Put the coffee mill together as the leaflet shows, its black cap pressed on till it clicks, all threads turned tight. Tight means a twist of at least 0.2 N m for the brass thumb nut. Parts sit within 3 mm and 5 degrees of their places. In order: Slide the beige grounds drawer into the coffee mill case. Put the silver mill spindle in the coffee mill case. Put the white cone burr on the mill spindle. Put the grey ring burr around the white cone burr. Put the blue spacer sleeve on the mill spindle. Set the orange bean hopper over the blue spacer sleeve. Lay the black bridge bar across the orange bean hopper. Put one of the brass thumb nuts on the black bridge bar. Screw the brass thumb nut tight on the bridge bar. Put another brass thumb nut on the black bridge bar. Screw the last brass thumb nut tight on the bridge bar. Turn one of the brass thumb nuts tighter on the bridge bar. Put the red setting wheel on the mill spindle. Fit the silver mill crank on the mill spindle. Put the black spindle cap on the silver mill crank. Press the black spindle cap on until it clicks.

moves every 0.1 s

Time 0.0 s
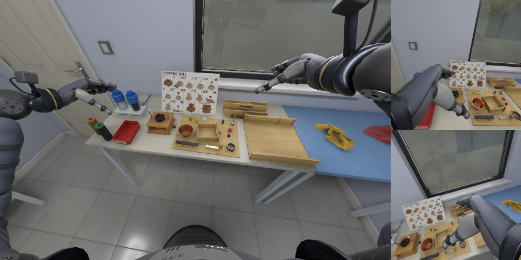C548 R552544338447566554564489576096t515488623i521606624m504606625r487607622l472604602e630555276 L424569352569565530514528405096t515512623i521394624m504394625r487393622l472396602e376596254 E499548

hold
B501500504
B504500515
B509500530
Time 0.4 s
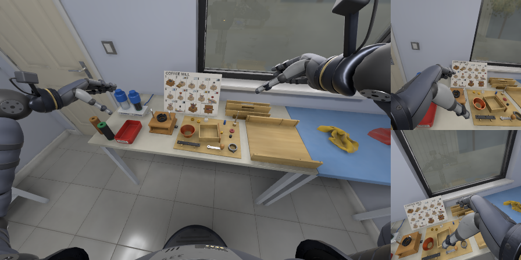C548 R552544339447566554564489576096t515488623i521606624m504606625r487607622l472604602e630556274 L424569352569565530514528405096t515512623i521394624m504394625r487393622l472396602e376596255 E499548

R498500502 L498501501 B513501544
B516501555
L497501501 B519501563
R498500500 B521501568
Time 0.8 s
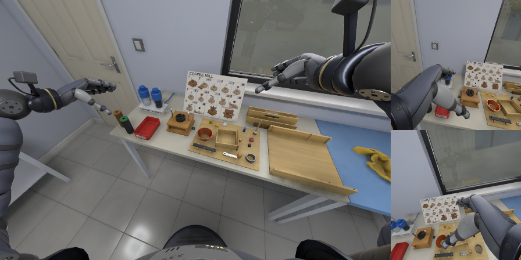C548 R552544339447566554564489576096t515488623i521606624m504606625r487607622l472604602e631555271 L423569351569565530514528405096t515512623i521394624m504394625r487393622l472396602e377596256 E499548

B522501572
B521501572
B520501569
B518501562
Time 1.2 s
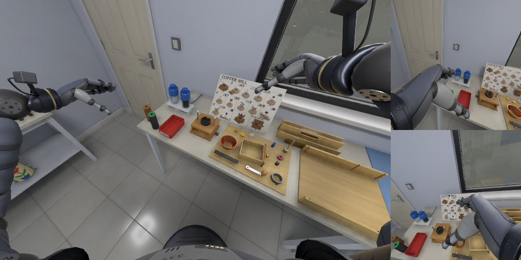C548 R552544339447566554564489576096t515488623i521606624m504606625r487607622l472604602e631555272 L423569351569565530514528405096t515512623i521394624m504394625r487393622l472396602e377596255 E499548

B516501552
B512501540
B508500526
R503499498 L502499499 B503500511
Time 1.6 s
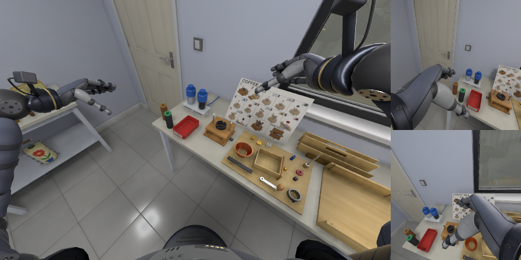C548 R552544339447566553564489576096t515488623i521606624m504606625r487607622l472604602e630555275 L423569351570565530514528405096t515512623i521394624m504394625r487393622l472396602e376596253 E499548

L503499499
hold
hold
hold
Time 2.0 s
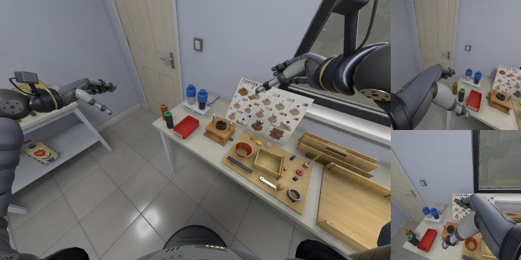C548 R552544339447566554564489576096t515488623i521606624m504606625r487607622l472604602e629555276 L424569352569565530514528405096t515512623i521394624m504394625r487393622l472396602e376596254 E499548

hold
hold
hold
E499500
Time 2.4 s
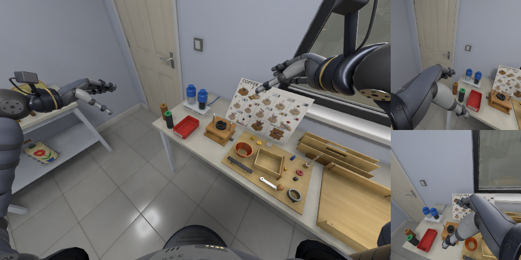C548 R552544339447566554564489576096t515488623i521606624m504606625r487607622l472604602e630555276 L424569352569565530514528405096t515512623i521394624m504394625r487393622l472396602e376596254 E499548

E486501
E459502
E432504
E418505
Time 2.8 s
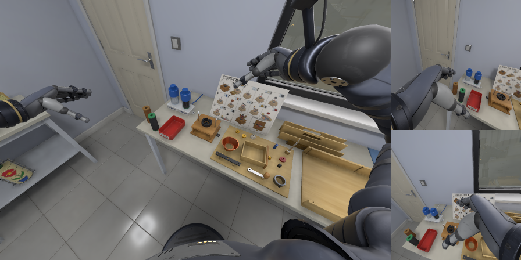C549 R532544346438566543549489587096t515488623i521606624m504606625r487607622l472604602e619555299 L403569335563565542532528409096t515512623i521394624m504394625r487393622l472396602e374595231 E488548

E427504
hold
hold
hold
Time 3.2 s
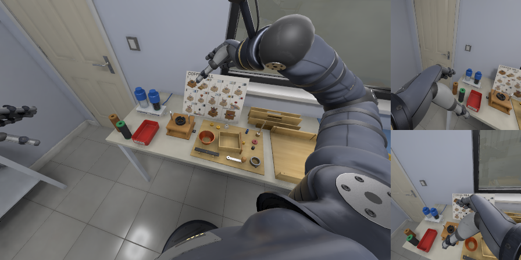C549 R508544350431566530530489595096t515488623i521606624m504606625r487607622l472604602e603555322 L384568314553565554549528418096t515512623i521394624m504394625r487393622l472396602e377595205 E476549

hold
hold
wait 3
R499501499499499500500
R496503497498498501500
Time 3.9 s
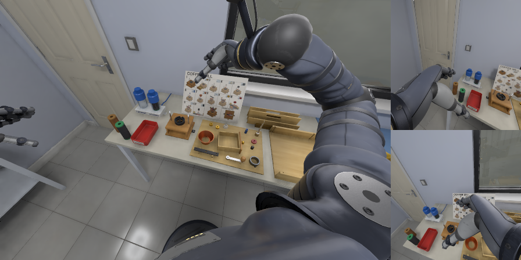C549 R507544350430566528529490595096t515488623i521606624m504606625r487607622l472604602e602555322 L383568313553565554550528418096t515512623i521394624m504394625r487393622l472396602e377595205 E476549

R493506495495497502500
R489509493493495502500
R486511490491493503500
R484513487488491505500
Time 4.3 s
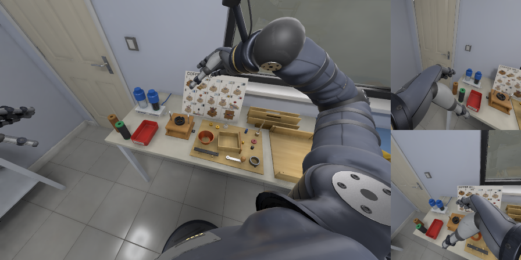C549 R501548346426565514521502598096t515488623i521606624m504606625r487607622l472604602e601557323 L383568313553565554550528418096t515512623i521394624m504394625r487393622l472396602e377595205 E476549

R482514483485490506500
R480515479483489507500
R478513476480488508500
R477511473478488510500
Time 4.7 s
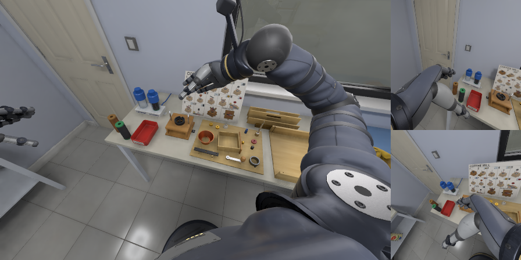C549 R492554335419556483502531595096t515488623i521606624m504606625r487607622l472604602e600561324 L383568313553565554550528418096t515512623i521394624m504394625r487393622l472396602e377595205 E476549

R478508469475488511500
R479503467472488513500e497512500
R480498467469488514500e496512500
R482491468466489515500e496515500
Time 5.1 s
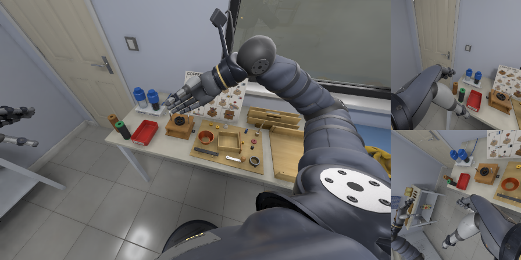C549 R482553319417524450477566571096t515488623i521606624m504606625r487607622l472604602e598566324 L383568313553565554550528418096t515512623i521394624m504394625r487393622l472396602e377595205 E476549

R485480472463491518500e495517499
R489465479461494521500e496518498
R495449490457497525500e498517496
R503436504454499528500e499516495
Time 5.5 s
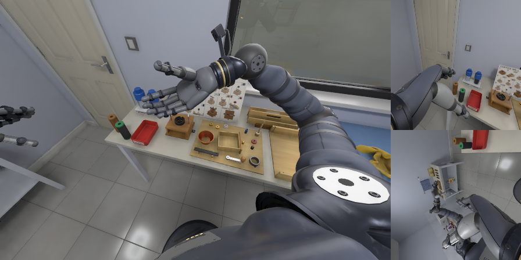C549 R479533312423462448446582520096t515488623i521606624m504606625r487607622l472604602e596574324 L383568313553565554550528418096t515512623i521394624m504394625r487393622l472396602e377595205 E476549

R513432519451501529500e501517493
R522435534449502529500e501518492
R530443549447502528500e500519492
R536455562445502528500e501521491
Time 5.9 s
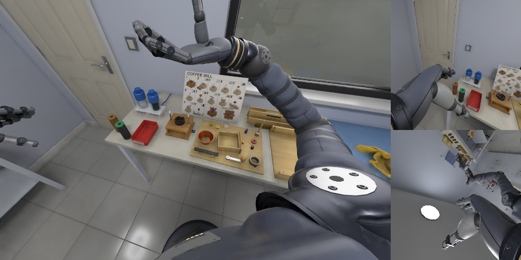C549 R490504331450413503417546468096t515488623i521606624m504606625r487607622l472604602e596580321 L383568313553565554550528418096t515512623i521394624m504394625r487393622l472396602e377595205 E476549

R542471572443502528500e500519490
R546489579442501527500
R548508581442501526500
R548527578443502525500e501518488
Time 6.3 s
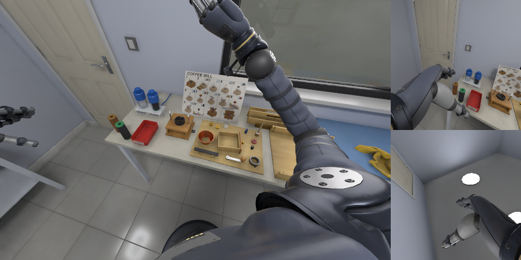C549 R511503368483436575412476460096t515488623i521606624m504606625r487607622l472604602e597588316 L383568313553565554550528418096t515512623i521394624m504394625r487393622l472396602e377595205 E476549

R547544573444503524500e501518487
R545559564445504522500e503516486
R543570552446505520500e504514486
R540577538448504517500e504512486
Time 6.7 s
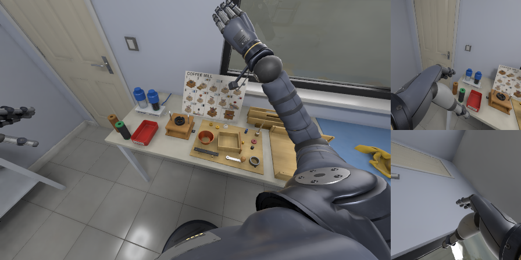C549 R531533395498509600426433505096t515488623i521606624m504606625r487607622l472604602e599594310 L383569313553565554550528418096t515512623i521394624m504394625r487393622l472396602e377595205 E476549

R535579523450504515500e505511487
R529578509452503514500e505509487
R526574497455502511500e506506487
R527567489458502506500e508503488
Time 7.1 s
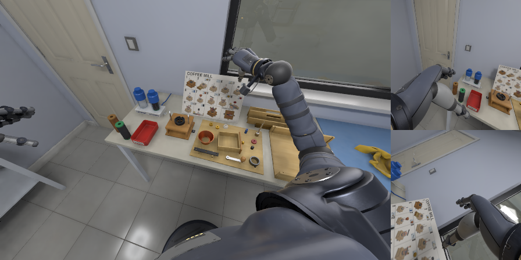C549 R544569396493571570440441554096t515488623i521606624m504606625r487607622l472604602e602598304 L383569313553565554550528418096t515512623i521394624m504394625r487393622l472396602e377595205 E476549

R529559483463500502500e509499490
R529549480467498500500e510497491
R527539476470496500500e510495492
R524531473473494500500e510494493
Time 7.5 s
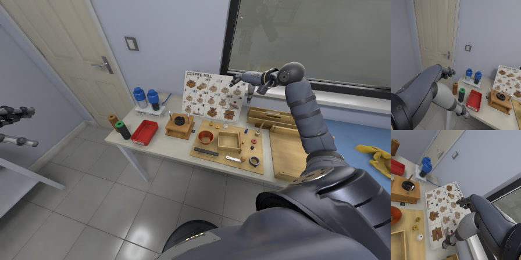C549 R556591385490595528437472573096t515488623i521606624m504606625r487607622l472604602e606598299 L383568313553565554550528418096t515512623i521394624m504394625r487393622l472396602e377595205 E476549

R520524472477493501500e509495493
R517517472480493501500e508495494
R515511474482493501500
R513508476485493502500
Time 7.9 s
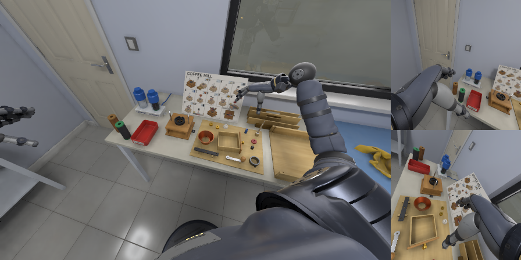C549 R563598372486599498430492571096t515488623i521606624m504606625r487607622l472604602e609596296 L383568313553565554550528418096t515512623i521394624m504394625r487393622l472396602e377595205 E476549

R511505479487494502500
R510503483490495502500
R508501487493496502500
R505500490494497501500
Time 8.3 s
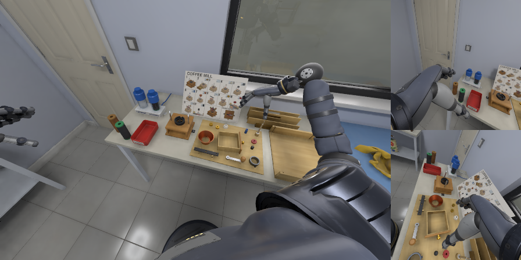C549 R567599365484597484425498566096t515488623i521606624m504606625r487607622l472604602e611595294 L383568313553565554550528418096t515512623i521394624m504394625r487393622l472396602e377595205 E476549

R503500493496497501500
hold
hold
hold
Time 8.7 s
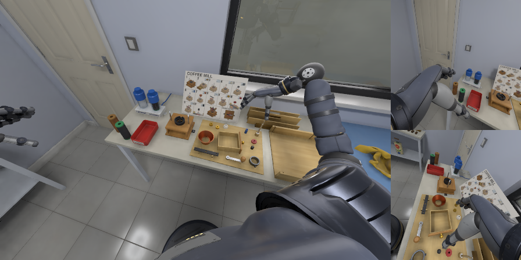C549 R567599363483597481423499564096t515488623i521606624m504606625r487607622l472604602e611595294 L383568313553565554550528418096t515512623i521394624m504394625r487393622l472396602e377595205 E476549

R500522501498493500500t500505501i500496501m500495500r500495500l500497502
R499544503497485501500t500512501i500488501m500488500r500488500l500491505
R499553504496482502500i500488501m500488500r500488500
R499552504496482502500t500513500i500488500m500488500r500488500l501491504
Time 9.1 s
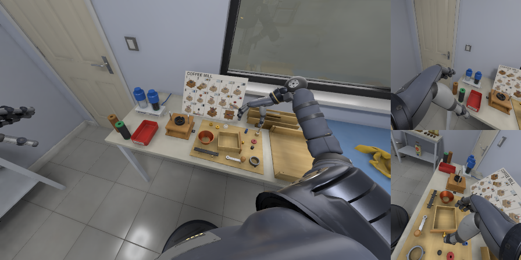C549 R567617364486595473412501547080t515499624i521594626m504595625r488595622l472596607e609598295 L383568313553565554550528418096t515512623i521394624m504394625r487393622l472396602e377595205 E476549

R499552503496482501500t500512500i500489500m500488500r500488500l501490503
R498552502496482501500t500513500i500489500m500488500r500488500l501491502
R498551502497482501500t500514500i500489500m500488500r500488500l500488501
R498548502497484501500t500512500i500489500m500488500r500488500l500487500
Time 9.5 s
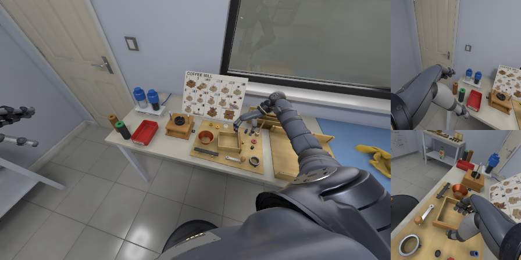C549 R567640365493593464402501521050t515515624i521580626m504580625r488580622l473583609e601601302 L383568313553565554550528418096t515512623i521394624m504394625r487393622l472396602e377595205 E476549

R499536499498490501500t500506500i500493500m500492500r500493500l500493500
R499523496500496500500t501508499i500495499m500497499r500495500l500495500
R500512496t500499500i500496500m500497500r500497500l500497500
R500506497t500502500m500497500r500497500
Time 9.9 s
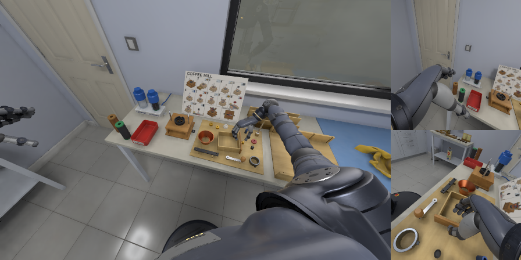C549 R566649364495593463401501515037t516521624i521573625m504574625r488573622l473575609e597603304 L383568313553565554550528418096t515512623i521394624m504394625r487393622l472396602e377595205 E476549

R500502499500500500500t500510498i500494499m500496499
Rt500502500i500499500m500498500
Rt500508499i500495499m500497500
Rt499496501i500502501m500500501
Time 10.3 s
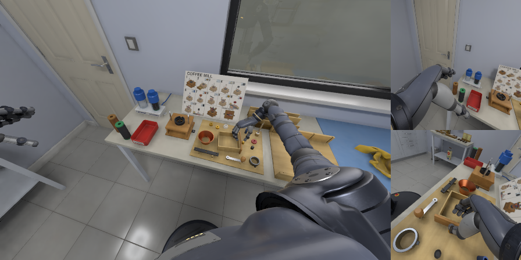C549 R566649363495593463401501515028t515527623i521569625m504570625r488572622l473574609e597603303 L383568313553565554550528418096t515512623i521394624m504394625r487393622l472396602e377595205 E476549

hold
Rt500495501
R500501500i500501500
R500508497
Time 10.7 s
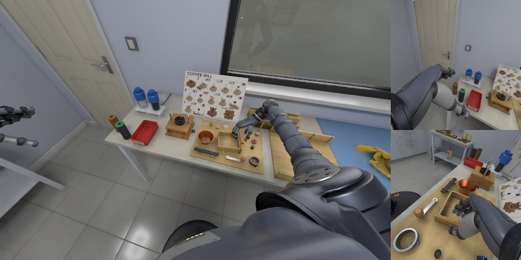C549 R566650363495593463401501515033t515522624i521571626m504571625r488572622l473574609e597603303 L383568313553565554550528418096t515512623i521394624m504394625r487393622l472396602e377595205 E476549

R499516494
R499518493
R499516493t500505500i500495500m500496500r500496500l500496500
R499512495m500495500r500495500l500495500
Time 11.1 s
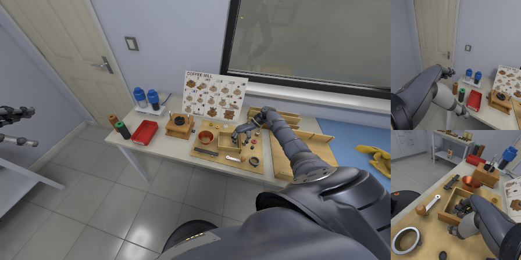C549 R566657360495593463401501515030t515524624i521569626m504569625r488570622l473572609e597606301 L383568313553565554550528418096t515512623i521394624m504394625r487393622l472396602e377595205 E476549

R499508497t500505500i500495500m500495500r500495500l500495500
R500504498t500508498i500496499m500498499r500497500l500497500
Rt500501500i500499500m500499500l500498500
R500500500
Rt500500501i500497500m500497500r500496500l500496500
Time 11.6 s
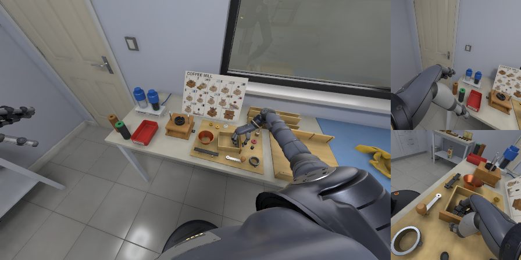C549 R566659360495593463401501515021t515529624i521565625m504566625r488566622l472568609e597606300 L383568313553565554550528418096t515512623i521394624m504394625r487393622l472396602e377595205 E476549

Rt500503500i500495500m500495500r500495500l500495500
Rt500504500i500495500m500495500r500495500l500495500
Rt500505500i500495500m500495500r500495500l500495500
Ri500495500m500495500r500495500l500495500
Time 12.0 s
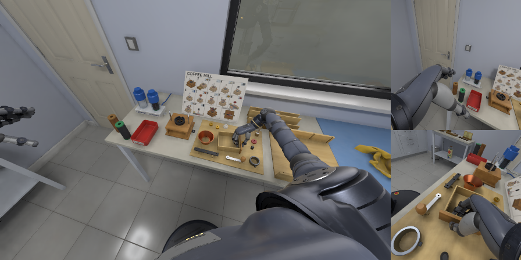C549 R566659360495593463401501515013t515532624i521560626m504560625r488561622l472562609e597606300 L383568313553565554550528418096t515512623i521394624m504394625r487393622l472396602e377595205 E476549

Rt500504500i500495500m500495500r500495500l500495500
Rt500506498i500497499m500499499r500494500l500495500
Rt502521492i499491496m500496497r500497499
Rt504533484i499484493m500493496r501495498
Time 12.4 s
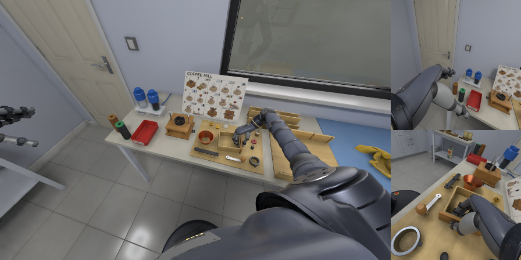C549 R566659360495593463401501515009t515534624i521558625m504558625r487557623l472557609e597606300 L383568313553565554550528418096t515512623i521394624m504394625r487393622l472396602e377595205 E476549

Rt504536481i499481491m500491496r501494497
Rt504535482i499480491l500499500
Rm501491496
hold
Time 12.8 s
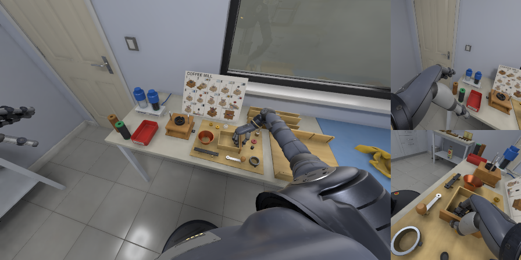C549 R566659360495593463401500515007t516536624i519558625m503557624r488556622l472555609e597606300 L383568313553565554550528418096t515512623i521394624m504394625r487393622l472396602e377595205 E476549

R500500500500500500500r500496498
hold
hold
R500487500
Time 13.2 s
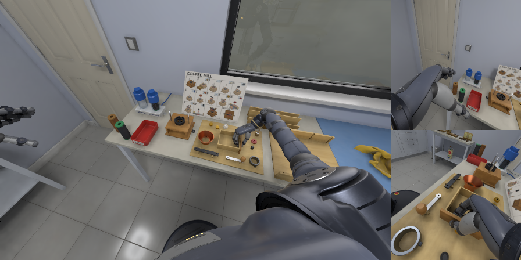C549 R566658360495593463401500514006t516536624i518558625m504557624r487555621l472555609e597606300 L383568313553565554550528418096t515512623i521394624m504394625r487393622l472396602e377595205 E476549

R500475500
R500471500t503533483i502478490
R499471500
R497471500t500530485i502474489
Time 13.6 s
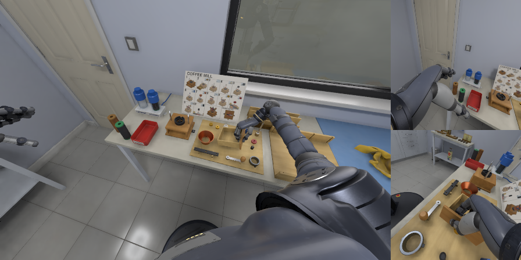C549 R565646360495593463401501515005t518538623i516561626m504557625r487553620l472555609e600604300 L383568313553565554550528418096t515512623i521394624m504394625r487393622l472396602e377595205 E476549

R493471499500502500500
R482471497501508501500
R471471495502515501500t498531485i498476489r501497499
R463473494502518501500t498532484l501498499
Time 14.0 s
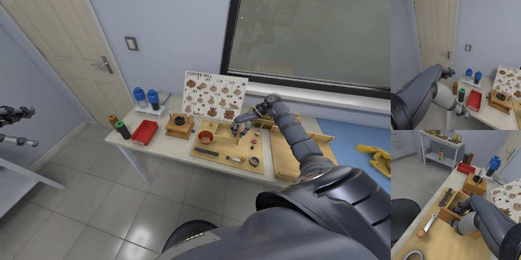C549 R556633358489593466404500530006t518537623i523559626m504558625r487556621l472555609e602604297 L383568313553565554550528418096t515512623i521394624m504394625r487393622l472396602e377595205 E476549

R459476494503518501500
R457482493503518501500
R457487493502517501500
R458491494502517501500
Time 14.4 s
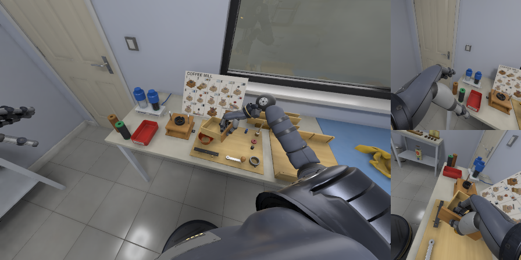C549 R537626356481595474415498553006t518537623i522559626m504557625r488555621l472555609e601609292 L383568313553565554550528418096t515512623i521394624m504394625r487393622l472396602e377595205 E476549

R459495493503518501500t497531484l501499500e485517491
R458497493503518502500
R456497493503518502500
R454499493503518501500
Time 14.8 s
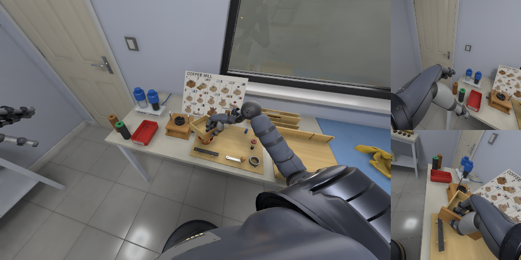C549 R517625353474595484433494574006t518537623i522559626m504557625r488555621l473555609e593616289 L383568313553565554550528418096t515512623i521394624m504394625r487393622l472396602e377595205 E476549

R453500492503518501500e468521498
R453500492503518501500e461522498
R454500493503518501500t496531485l502498499
R455501493503518501500
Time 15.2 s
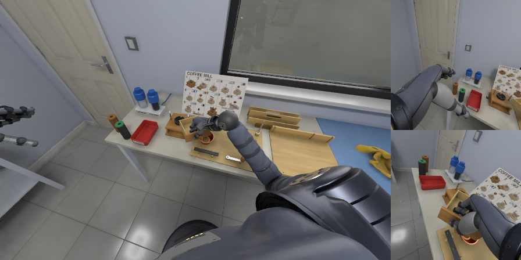C549 R497625351469595496455490589006t518537623i522559626m504557625r488555621l473555609e577625288 L383568313553565554550528418096t515512623i521394624m504394625r487393622l472396602e377595205 E476549

R457503493503519500500
R459506494503519500500t496531484l501500500
R461510494503518501500
R460516493503518501500e467505494
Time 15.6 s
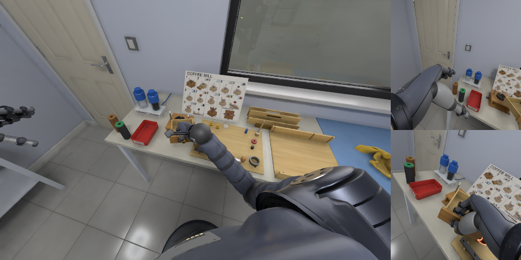C549 R481628348469595506479487597006t517537623i522559626m504557625r488556621l473555609e557631284 L383568313553565554550528418096t515512623i521394624m504394625r487393622l472396602e377595205 E476549

R459521493503518500500e477499506
R462527494503518500500e481496511
R465531495503518501500e480495512
R469533496503517501500t495531484r501496498l500499499e478495512
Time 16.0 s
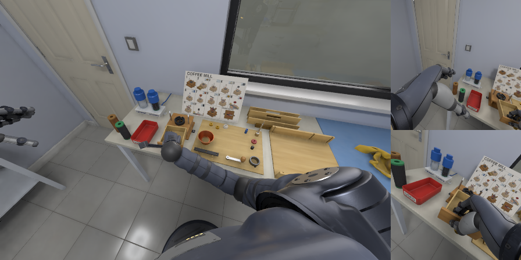C549 R462642346472594520509482598006t517537623i522559626m504557625r488556621l473555609e547630288 L383568313553565554550528418096t515512623i521394624m504394625r487393622l472396602e377595205 E476549

R474531496503516501500e474497502
R484525499502510500500e481499496
R493519501e493500496
R500515503e500501498
